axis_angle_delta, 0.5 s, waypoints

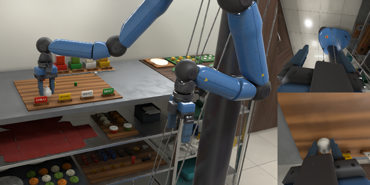R 580 -411 43, 0 0 -100, -98 -20 0, 42. L 222 216 114, 0 0 -100, 0 -100 0, 94. Base. Camera 779 1113 673, -37 -85 -38, -92 38 7

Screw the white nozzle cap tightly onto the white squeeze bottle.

right position: -5.3 -11.6 9.1; rotation: -0.02 -0.01 1.00 30.7; gripper: 3.8
left position: 0.0 0.0 0.0
base: 0.0 0.0 0.0
